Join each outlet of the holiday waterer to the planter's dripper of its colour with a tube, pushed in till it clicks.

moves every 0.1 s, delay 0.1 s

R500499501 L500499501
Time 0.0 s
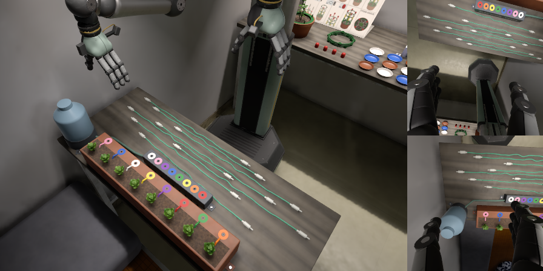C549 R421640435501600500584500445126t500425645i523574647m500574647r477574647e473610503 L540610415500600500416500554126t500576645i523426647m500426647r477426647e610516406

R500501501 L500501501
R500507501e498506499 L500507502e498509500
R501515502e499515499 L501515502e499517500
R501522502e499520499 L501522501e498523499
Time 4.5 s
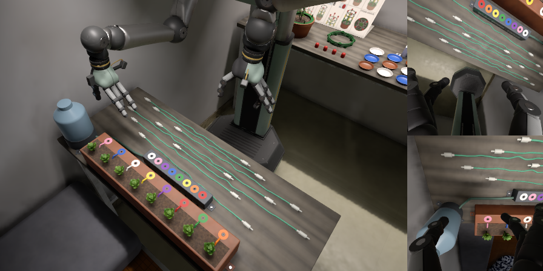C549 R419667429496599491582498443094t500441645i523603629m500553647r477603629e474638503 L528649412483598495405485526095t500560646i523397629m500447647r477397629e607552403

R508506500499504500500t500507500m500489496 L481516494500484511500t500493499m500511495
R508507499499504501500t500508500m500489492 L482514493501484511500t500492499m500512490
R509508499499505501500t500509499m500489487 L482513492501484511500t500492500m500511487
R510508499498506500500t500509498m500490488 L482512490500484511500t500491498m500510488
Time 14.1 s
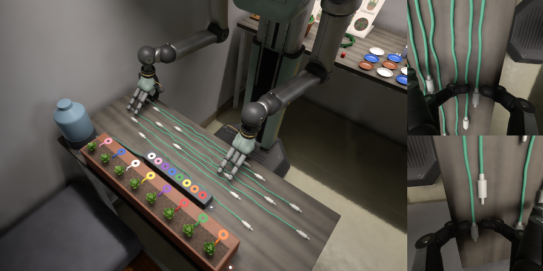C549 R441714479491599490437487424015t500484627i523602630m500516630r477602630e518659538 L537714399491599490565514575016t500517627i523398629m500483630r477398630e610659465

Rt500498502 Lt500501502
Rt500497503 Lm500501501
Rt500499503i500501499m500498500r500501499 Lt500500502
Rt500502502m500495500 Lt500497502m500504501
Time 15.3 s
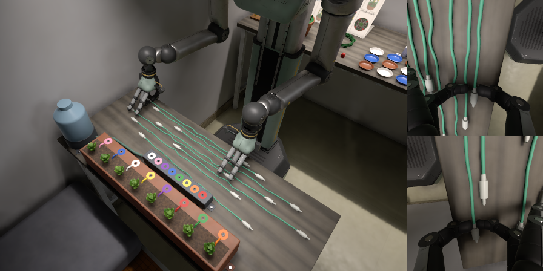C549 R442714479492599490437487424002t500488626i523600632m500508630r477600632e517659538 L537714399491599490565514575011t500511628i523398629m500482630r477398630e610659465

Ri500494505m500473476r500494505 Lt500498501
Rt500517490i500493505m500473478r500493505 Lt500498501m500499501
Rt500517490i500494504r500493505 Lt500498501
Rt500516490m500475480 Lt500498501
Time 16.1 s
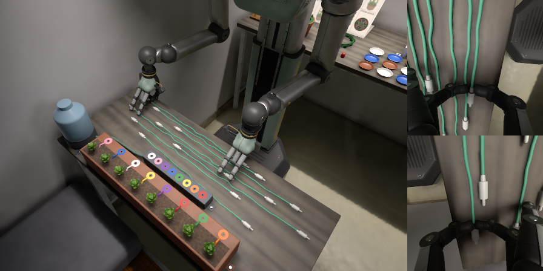C549 R442714479491599490437487424000t500489627i523588640m500506629r477590639e518659538 L537714399491599490565514575006t500506628i523398629m500482629r477398630e610659465

R500502501t500506498i500501499m500489494r500499500 Lt500498501
Rt500504499i500501499m500493496r500501499 Lt500498501
Rt500502500i500504497m500496498r500503498 Lt500497501
Rr500505497 Lt500502500
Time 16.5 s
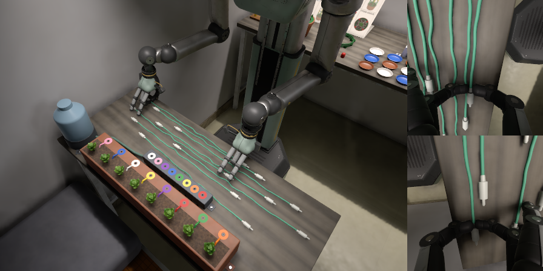C549 R442714479492599490437487424001t500489627i523590639m500507630r477590639e517659538 L537714399491599490565514575004t500504628i523398629m500482629r477398630e610659465

Ri500505496m500494498 Lt500495496i500502502m500512495r500501501
Rt500503500m500493497r500503498 Lt500488490i500505504m500523487r500504503
Rm500492496 Lt500483485i500506505m500530479r500507506
Rt500504499i500501500 Lt500485488i500506505m500527482r500507506
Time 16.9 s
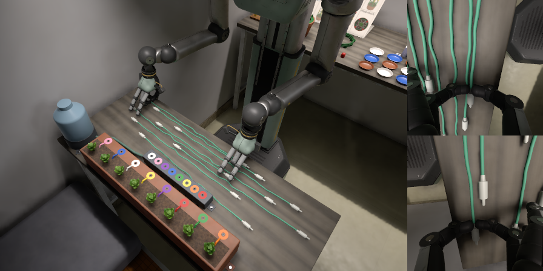C549 R442714479492599490437487424001t500489627i523594636m500507630r477594636e517659538 L537714399491599490565514575000t500502627i523402633m500485628r477401633e610659464

Rm500491495 Lt500487490i500506505m500524485r500506505
Lt500489492i500506505m500521488r500506504
Rt500506498i500500499m500490494r500499500 Lt500491494m500518491r500503502
R501499501 L502499502t500493496i500501501m500514494r500501500
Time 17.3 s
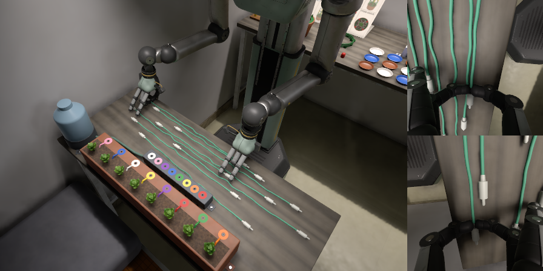C549 R442714479492599490437487424000t500489627i523595636m500507630r477594636e517659538 L537714399491599489565514575000t500502627i523408638m500485628r477408637e610659465

R501495501i500501499m500488493r500498501 L501495502t500495497i500498499m500511496r500502501
R502489500i500497502m500489494 L500489503t500497498i500497498m500508497
R503484498t500504498i500497502m500493496 L499484503t500498499i500497497m500505499
R504484498t500502499i500499501m500495498r500501500 L498484503m500505498
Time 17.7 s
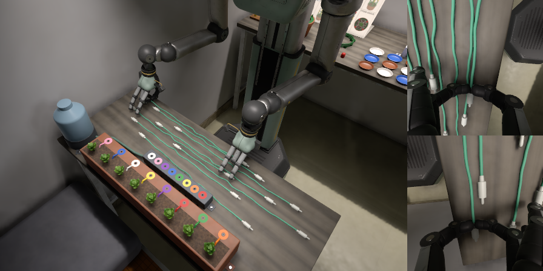C549 R442710479492599490437487424000t500489628i523593636m500506630r477593637e516659540 L537710400492599490565513575000t500503628i523406636m500485630r477409638e610659464

R504488499i500502499r500502499 L498487503t500498499i500498498m500504499r500499499
R503493499t500503499i500503498r500503498 L499493502i500496497
Lr500498498
R500499500
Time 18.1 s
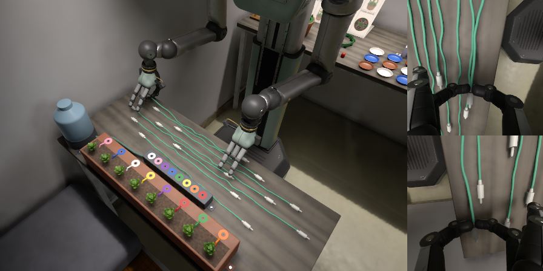C549 R443707478492599490437487424001t500488629i523595635m500507631r477595635e515659541 L536707400492599490565513575001t500503628i523406636m500485630r477408637e610659464

Lr500498499
Li500498498
hold
Li500493494r500495496
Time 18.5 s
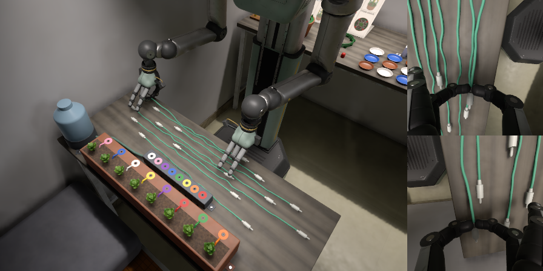C549 R443707478492599490437487424001t500488629i523596635m500507631r477596635e515659541 L536707400492599490565513575001t500503628i523405636m500485630r477406636e610659464

Li500493494r500490492
hold
Li500495496
hold
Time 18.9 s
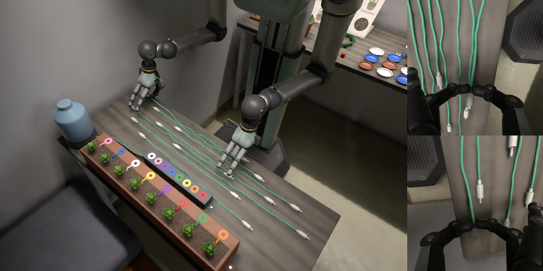C549 R443707478492599490437487424001t500488629i523596635m500507631r477596635e515659541 L536707400492599490565513575001t500503628i523397629m500485630r477396628e610659464

hold
hold
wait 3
R500497500498501502500 L500496500499500501500
R499493498496503504500 L498493499497500502500
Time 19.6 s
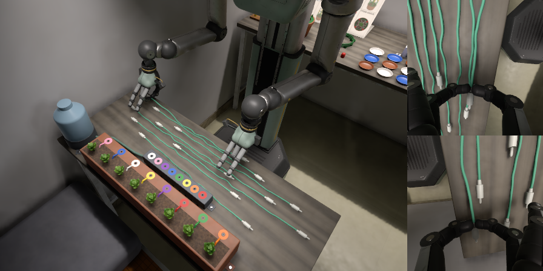C549 R443707478491599490437487424001t500488629i523596635m500507631r477596635e515659541 L536707400491599490565513575001t500503628i523398630m500485630r477396628e610659464

R499488496494506507500 L497488499494500502500
R499484495492509510500 L496484498492500503500
R498481494490510512500 L495480497491500504500
R497480493489510512500 L494480497491500505500
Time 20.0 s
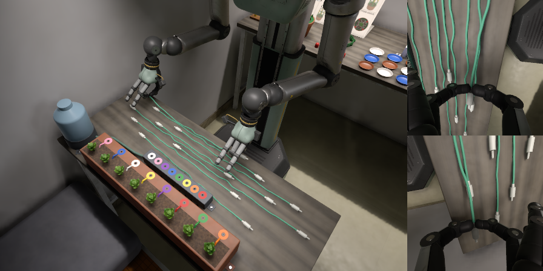C549 R442702476478596482432472433001t500488629i523596635m500507631r477596635e519659544 L534701399488597480564523573001t500503628i523398630m500485630r477396628e615658460

R497481493489510512500 L493480497491500505500
R497481493489511513500 L493480497491501504500
R497481493489511513500e498496520 L493479498491501504500
R497481493489510512500e501497512 L493479498490500504500
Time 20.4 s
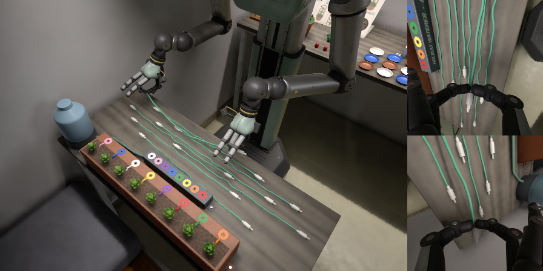C549 R439692472455584471430446453001t500488629i523596635m500507631r477596635e521657555 L531692397481592465562539568001t500503628i523398630m500485630r477396628e626654444

R498482492489510512500e503499506 L494480498491500505500
R498482493489510512500 L494481497492501505500
R497481494490509511500 L493481498493499508500
R497480495491507509500 L493481498495497511500
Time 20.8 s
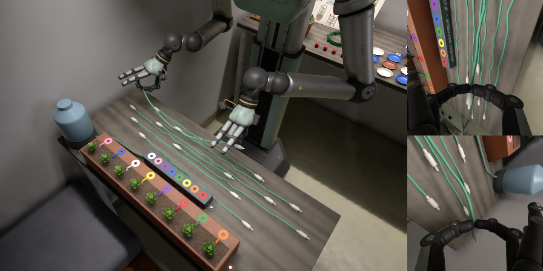C549 R437684468437570466435429473001t500488629i523596635m500507631r477596635e524656556 L528683395474584453558552563001t500503628i523398630m500485630r477396628e632645423

R498481495492505507500 L492482498498497514500
R499480496493504506500 L491482499500496517500
R499480497494503506500 L491482500501495519500
R499480497493502506500 L490482498501495519500
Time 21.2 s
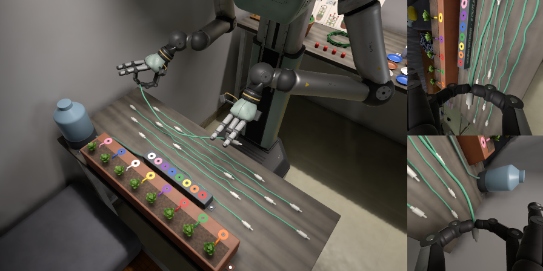C549 R436675466428560464441420485001t500488629i523596635m500507631r477596635e527656554 L524675394458575450539565565001t500503628i523398630m500485630r477396628e637637414

R499481497493502505500 L490483498501495519500e503478475
R498481497493502505500 L490483498501495519500
R498480496493503506500 L491483497500495518500
R498480497493503506500 L491483498500495518500
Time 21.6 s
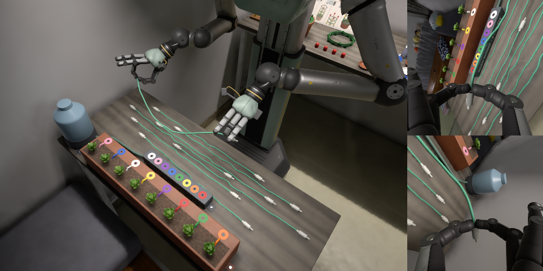C549 R435667464423550460447415496001t500488629i523596635m500507631r477596635e528656555 L519668392443562447515572568001t500503628i523398630m500485630r477396628e638632407

R499481497493502505500 L491483498500494519500e498505505
R499482497492502504500 L491485498501494518500e497508507
R499486496489501503500 L490488499501494516500e495511510
R499491496485500501500i500499501r500499501 L491491501501494514500
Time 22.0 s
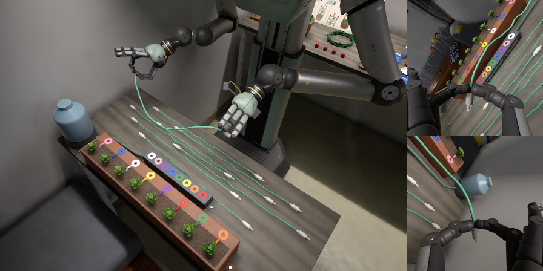C549 R435659462419540457453412508001t500488629i523596635m500507631r477596635e528655556 L515662390433546442490572569001t500503628i523398630m500485630r477396628e637635410

R500495496482500500500 L491493503501494513500
R501498497481499499500r500498501 L491495504502494511500
R501498496480499499500 L491495504502494511500
R501498495480499499500 L492495503502494511500
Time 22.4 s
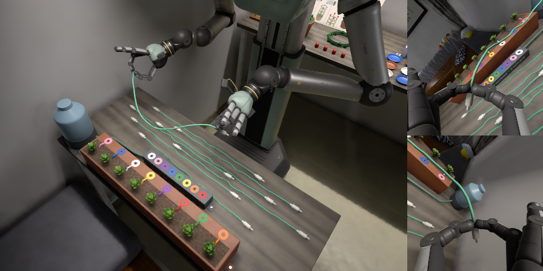C549 R435658460419529448452417529001t500488629i523595636m500507631r477594636e526654563 L511659391431537437473567569001t500503628i523398630m500485630r477396628e634640415

R501498495481499499500 L492496503502494511500
R501498495481499498500 L491496503502494512500
R501499494481499498500e493499507 L490496502503495512500
R500499492481498497500e492500503 L488496500504496512500
